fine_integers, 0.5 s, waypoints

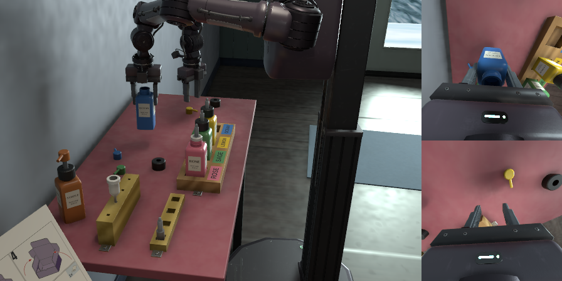R 386 -269 102, 0 1 -100, -58 -81 -1, 49. L 521 -57 166, 0 0 -100, -100 -3 0, 57. Base. Camera 227 1405 762, 5 -89 -45, -100 -6 1
38559,-26919,10237,-29839,9594,32,4904,52090,-5650,16578,-22554,21825,-41,5696,0,0,0

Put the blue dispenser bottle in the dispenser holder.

40748,-34315,6668,-30875,5491,17,4904,40250,-11795,16977,-21682,22788,38,4709,4,0,-3
